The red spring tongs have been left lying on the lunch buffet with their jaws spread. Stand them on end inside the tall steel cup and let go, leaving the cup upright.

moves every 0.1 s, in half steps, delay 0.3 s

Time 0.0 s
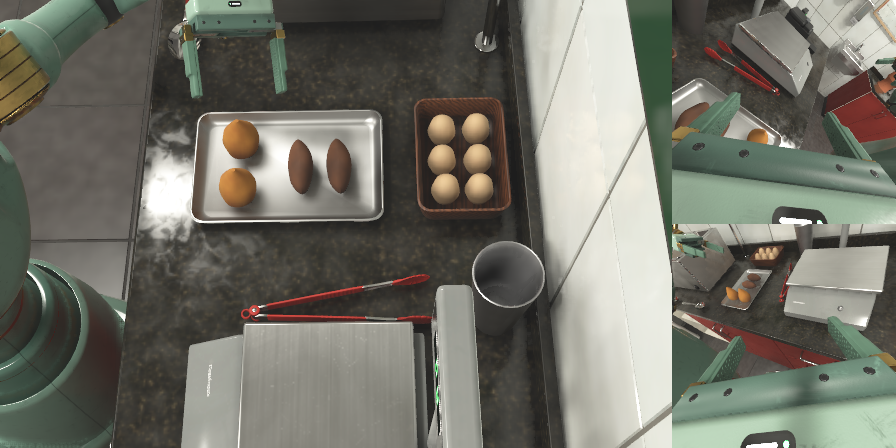C564 R387740307573549547551506414110e299761256 L459753419511543410411464472110e397773480

hold
L504504493504496501500
L511512480508488502500
L519520468514480504500
L523524459519474505500
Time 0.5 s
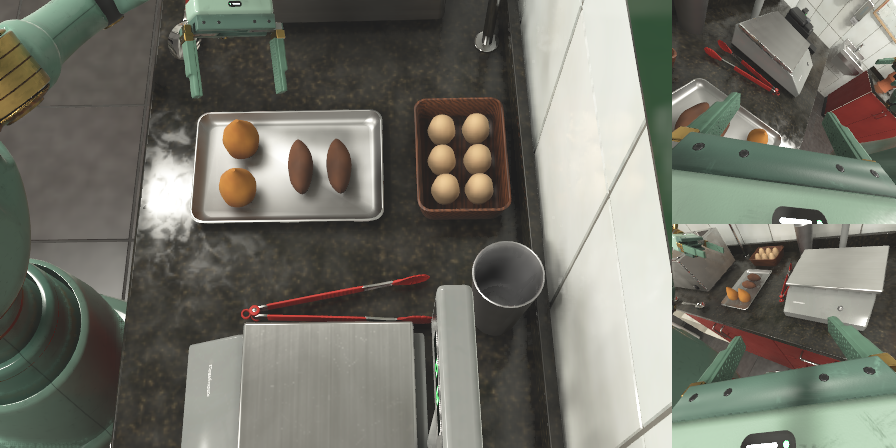C564 R387740307573549547551506414110e299761256 L460753419511544411412464471110e397773480

L526528455521472506500
L529530454522472504500
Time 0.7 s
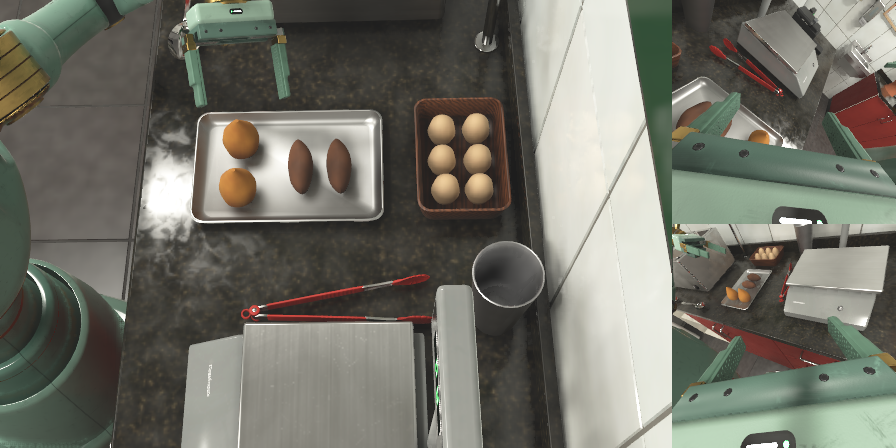C564 R387740307573549547551506414110e299761256 L462755415517548414414464463110e398773479

L527530451522470504500
L526530449519470505500
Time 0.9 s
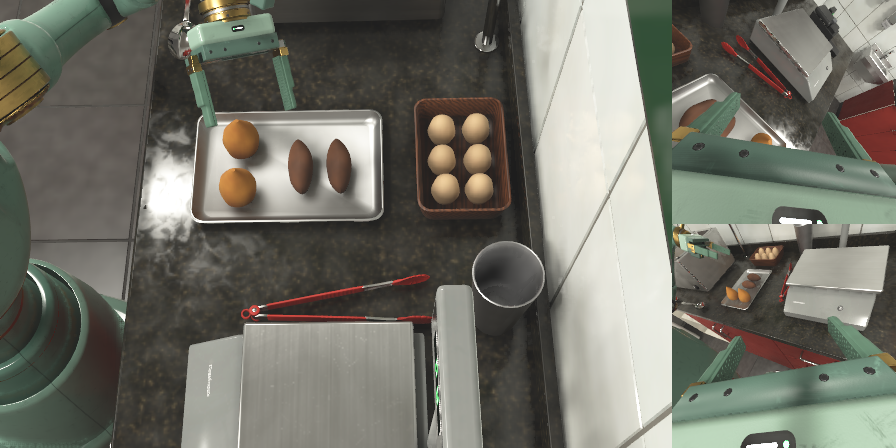C564 R387740307573549547551506414110e299761256 L465759410525556421420466451110e400772480

L526532449519470505500
L524534448519470505500
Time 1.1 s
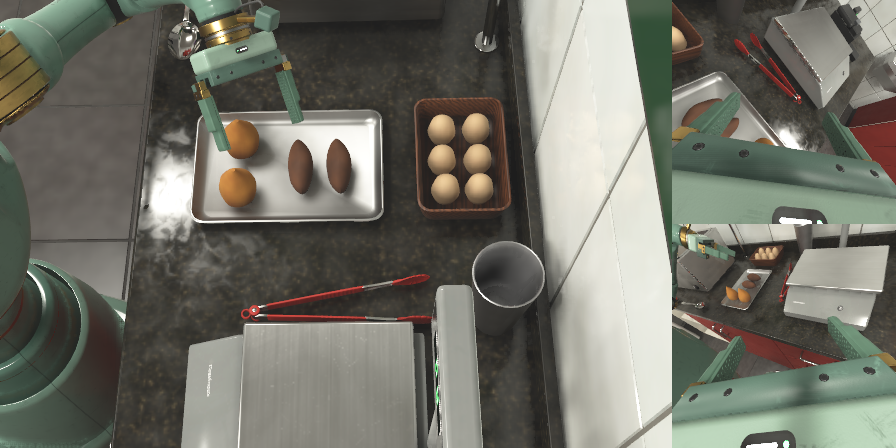C564 R387740307573549547551506414110e299761256 L468762405532563429426469440110e404770480

L522536448519468505500
L520536447517468505500
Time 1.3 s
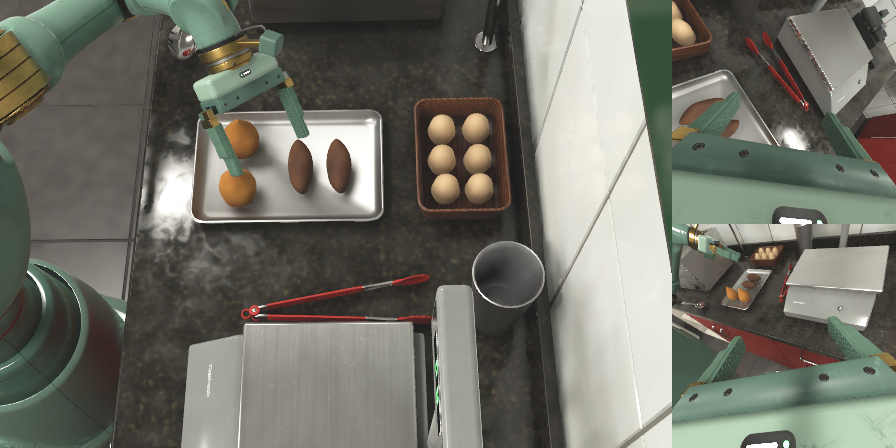C564 R387740307573549547551506414110e299761256 L471766399538568437434472430110e410767480

L516538446517468505500
L510540445518468503500
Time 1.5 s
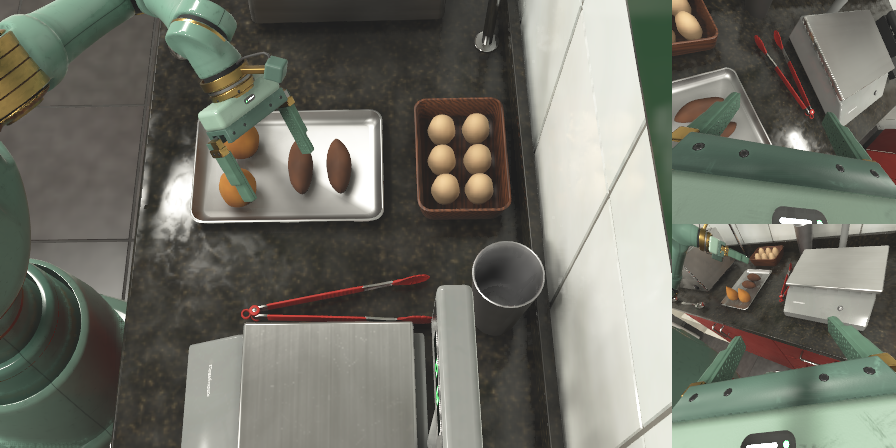C564 R387740307573549547551506414110e299761256 L473770393543574448444477421110e418761479

L505542448516468502500
L503544451514466502500
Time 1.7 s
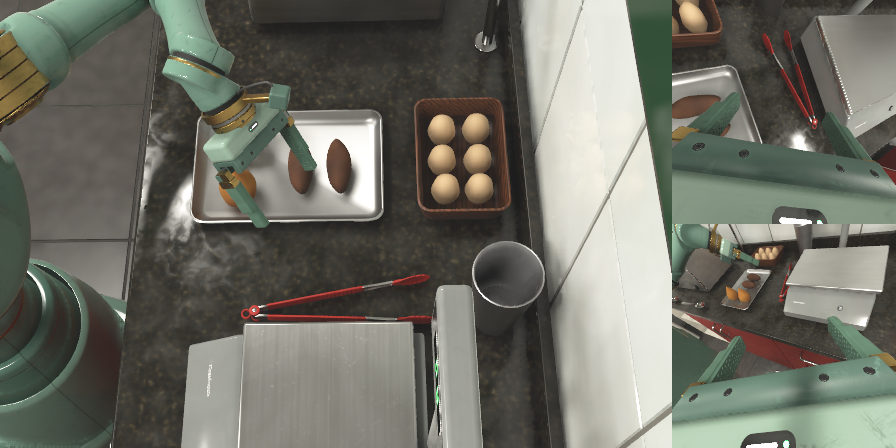C564 R387740307573549547551506414110e299761256 L475775387547577458454481413110e428753476

L502546455515466500500
L501550457516466500500
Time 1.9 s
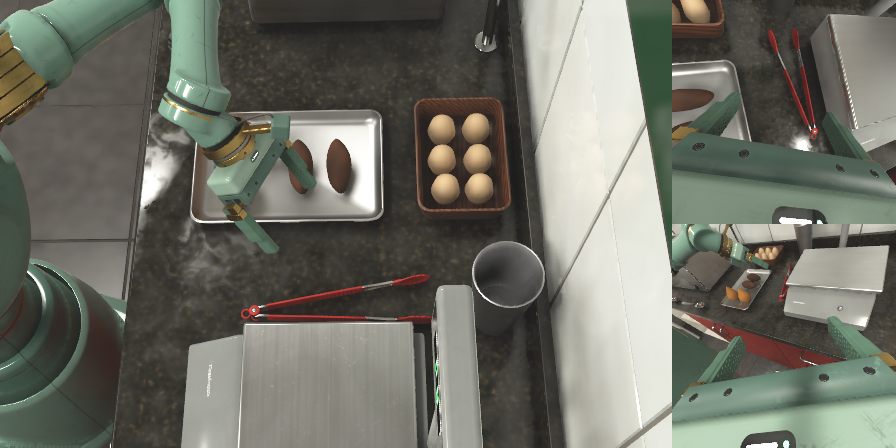C564 R387740307573549547551506414110e299761256 L476779381551580469465487407110e439742469

L498546460514472502500
L496536468510478501500e535454391
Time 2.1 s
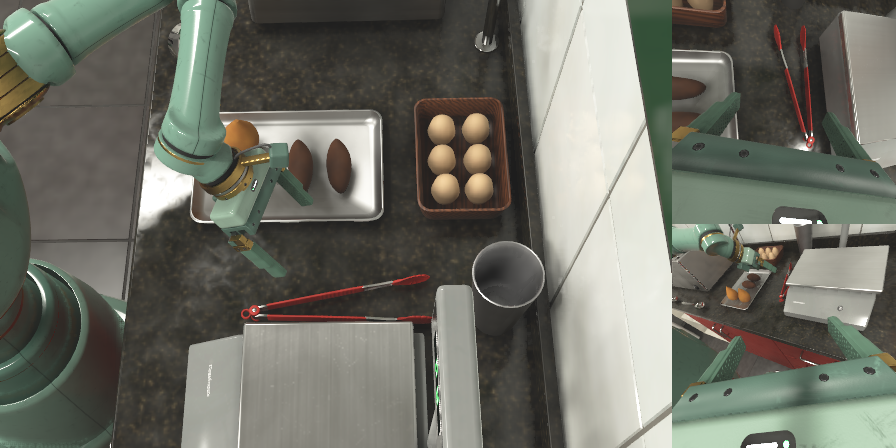C564 R387740307573549547551506414110e299761256 L476785376554582480477492403110e449726458

L496522482504486499500e516474430
hold
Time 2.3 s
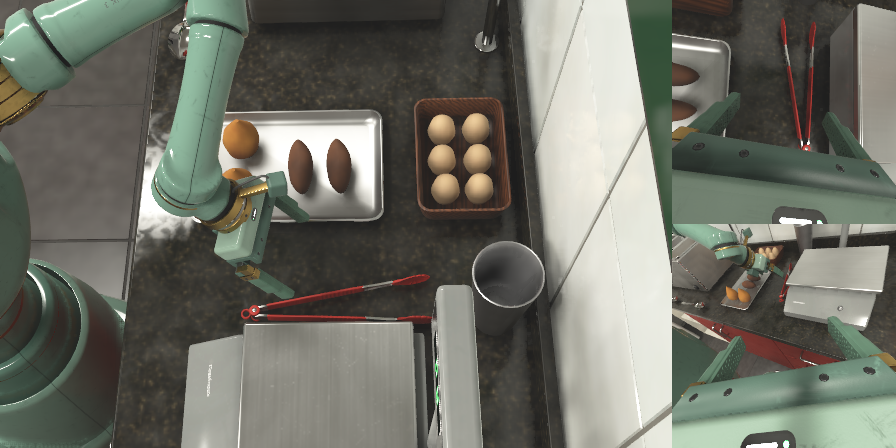C564 R387740306573549547551506414110e299761256 L476790371556583492489498401110e455716442

hold
L500498500
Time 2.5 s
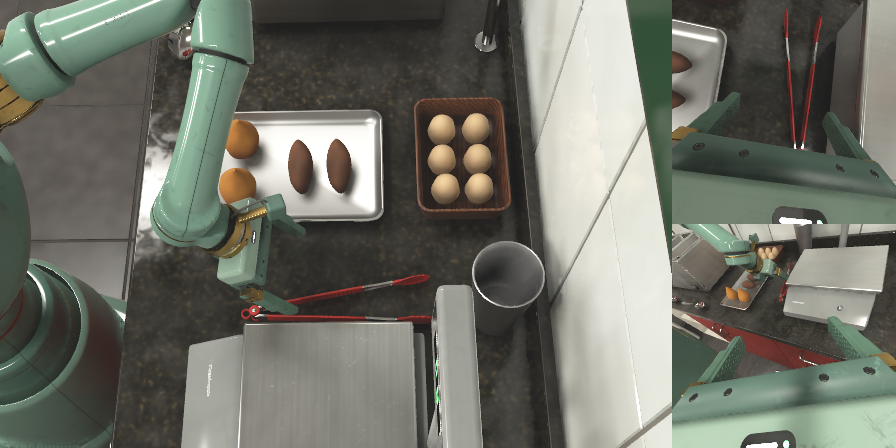C564 R387740306573549547551506414110e299761256 L476793369557582497495500400110e457713433

hold
L502516499e503496490
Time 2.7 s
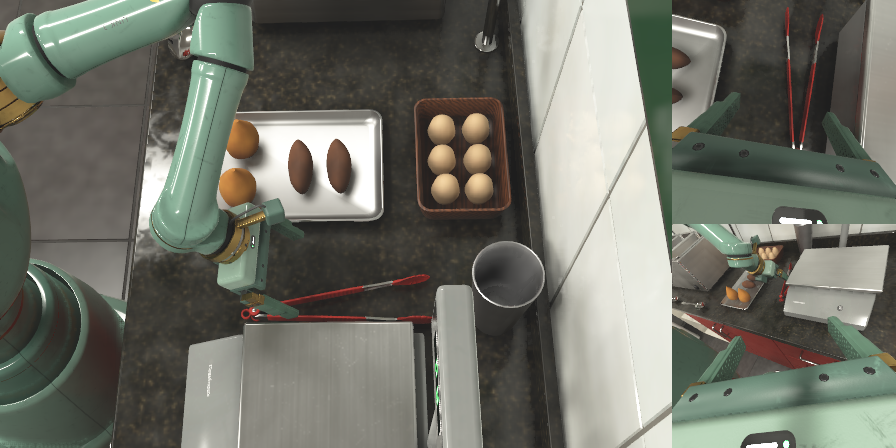C564 R387740307573549547551506414110e299761256 L476793369557582497495500400110e457713433

L509540498e506496470
L511554499501500502500e507498456
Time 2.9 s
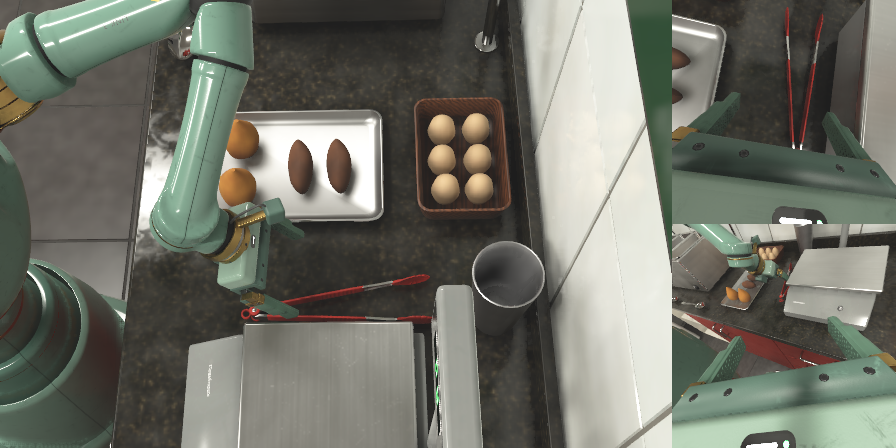C564 R387740307573549547551506414110e299761256 L476793369556582497495500400110e458713433

L511554499e508502463
L508542500500500500500e506504469
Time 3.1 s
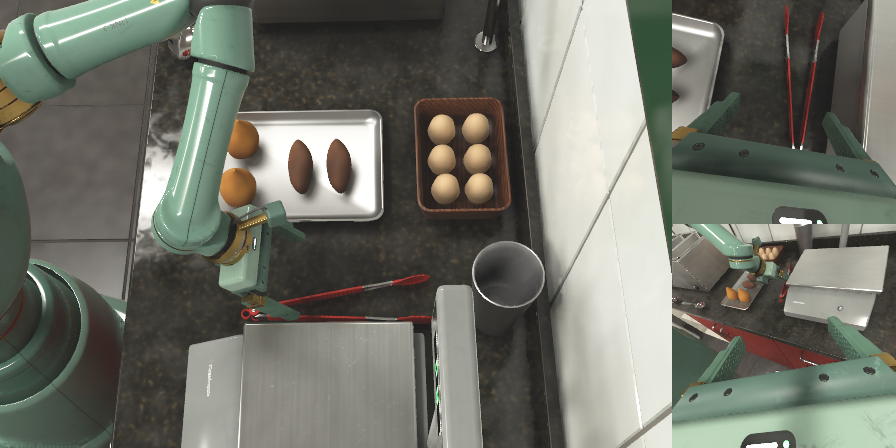C564 R387740307573549547551506414110e299761256 L476798369556582497495500400110e458712430

R498498501 L506526500e504504478
L502512499e501496488
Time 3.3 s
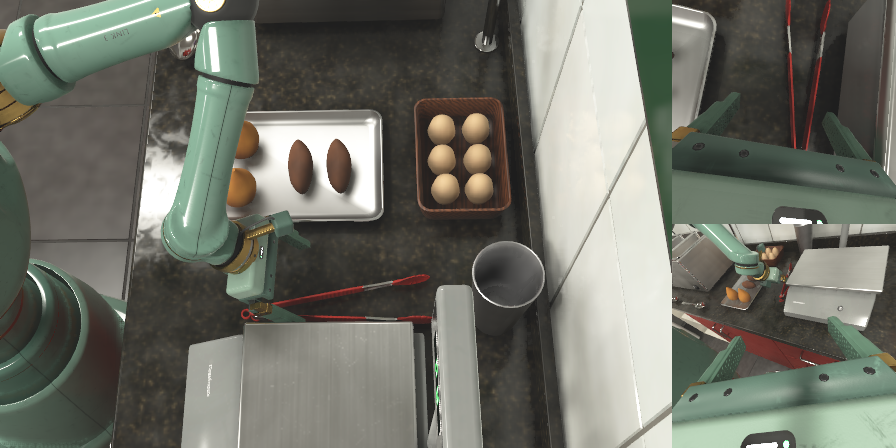C564 R387740307573549547551506414110e299761256 L478804368556583498495500400110e459712425

L499506502500500500460e499494487
L499502502500500500460e499492496
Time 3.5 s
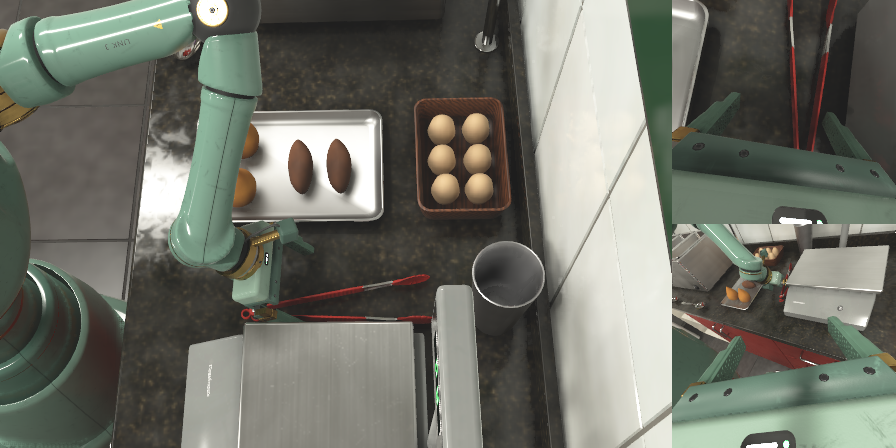C564 R387740307573549547551506414110e299761256 L479807368556583497495500400110e459713422

L500500500500500500460
L499502502500500500460
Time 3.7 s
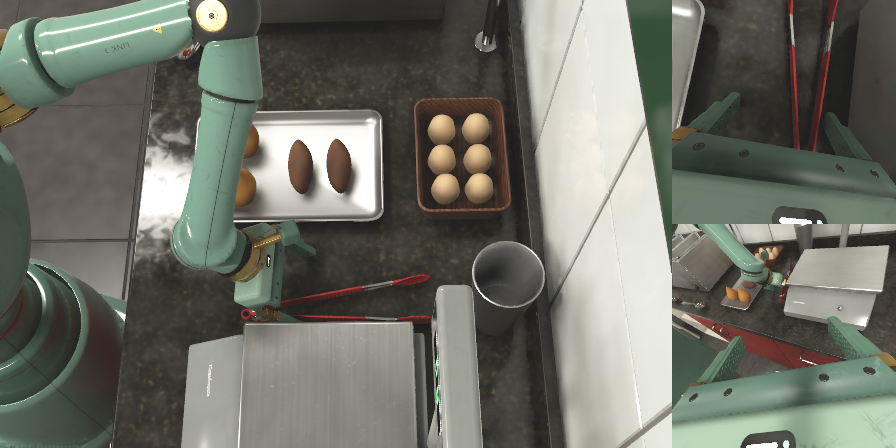C564 R387740307573549547551506414110e299761256 L479808368556583498495500400102e459712421

L500500500500500500460
L500500500500500500462
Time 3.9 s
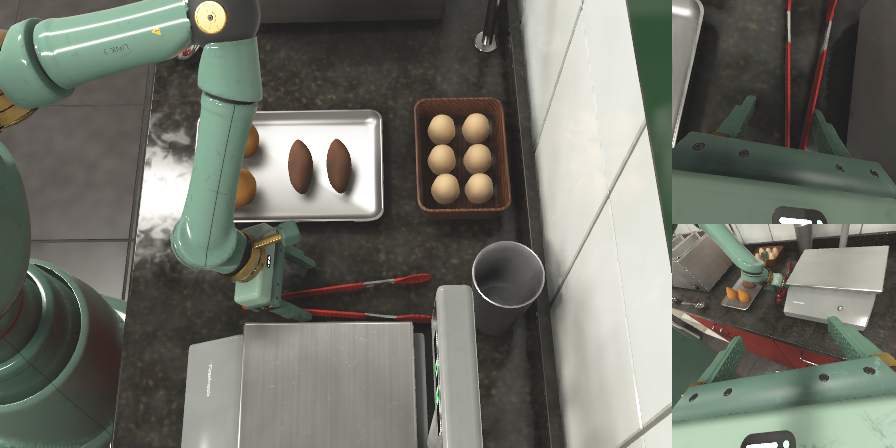C564 R387740307573549547551506414110e299761256 L479808368556583498495500400068e459712421

hold
hold
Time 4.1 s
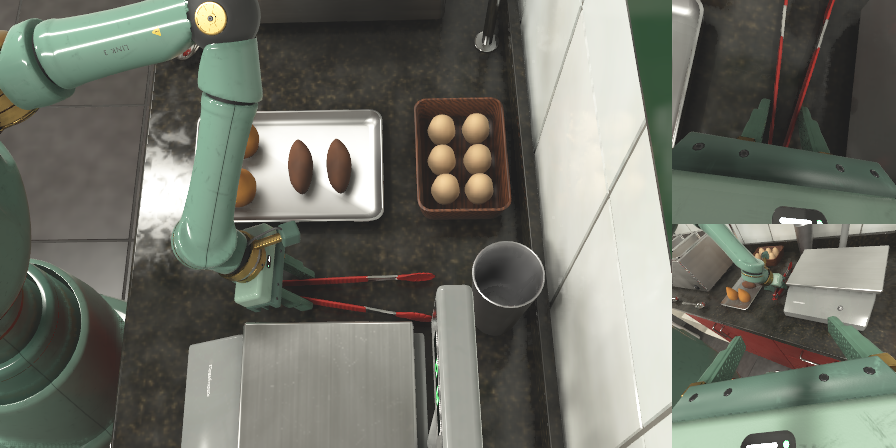C564 R387740307573549547551506414110e299761256 L479808368556583498495500400030e459712420

hold
hold
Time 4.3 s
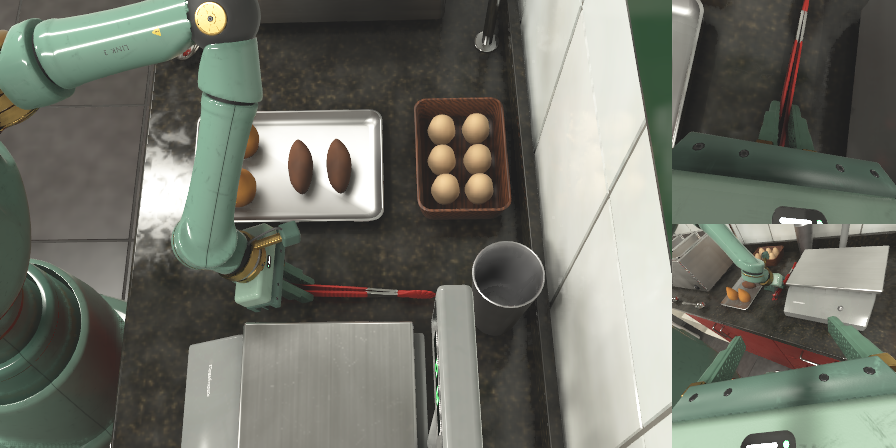C564 R387740307573549547551506414110e299761256 L479808368556583497495500400013e459712420

L505486497493494502500
L510470492486488505500
L516452488480482505500
L519438484476478506500
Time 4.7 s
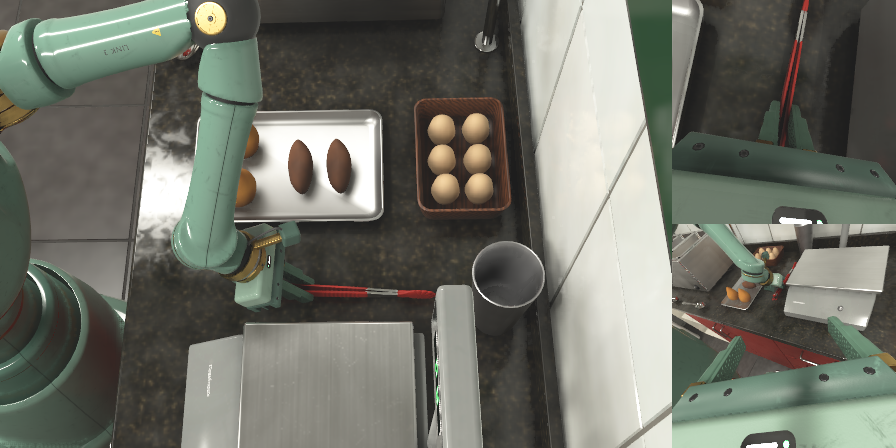C564 R387740307573549547551506414110e299761256 L479808368556583497495500400013e459712422

L521434483473476507500
L523436483472476505500
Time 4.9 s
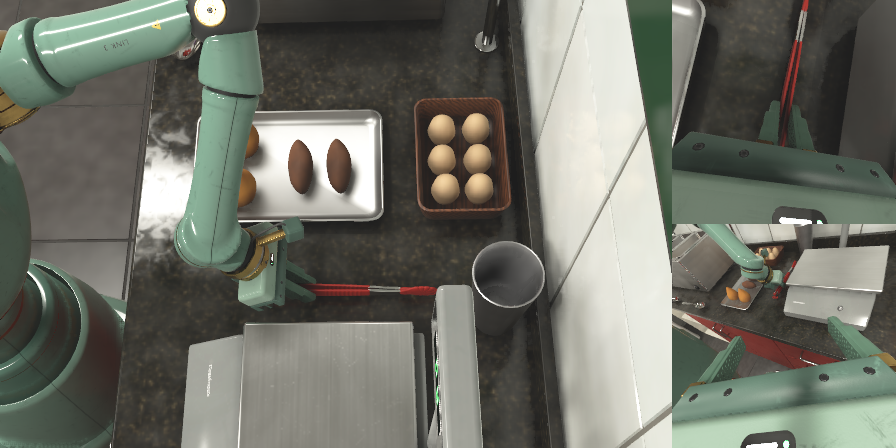C564 R387740307573549547551506414110e299761256 L480804367554584495501493400013e458711426

L525436484471476507500
L524436486473476507500
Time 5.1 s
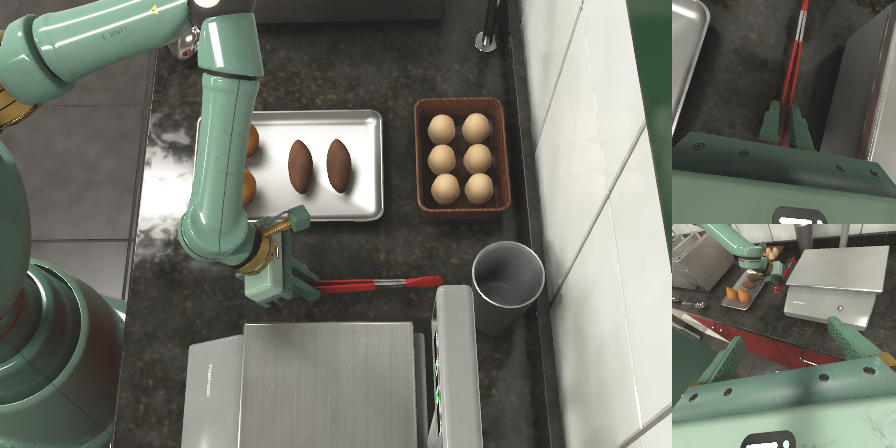C564 R387740307573549547551506414110e299761256 L483797365552585492511484402013e457710431

L524436488475476508500
L526436488473474507500
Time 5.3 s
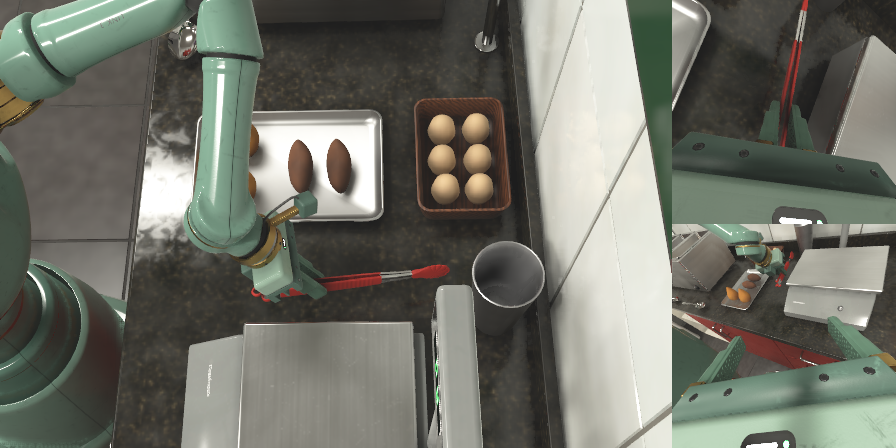C564 R387740307573549547551506414110e299761256 L485790363550585487521474406013e456710436

L527438491473474507500
L529438491473476507500
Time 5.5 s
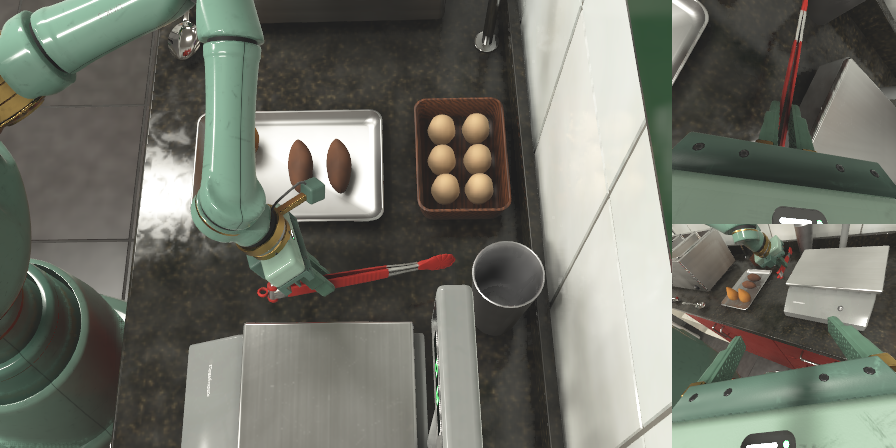C564 R387740307573549547551506414110e299761256 L488783361549586483530466411013e455709439

L531440494475476508500
L532442496475474508500
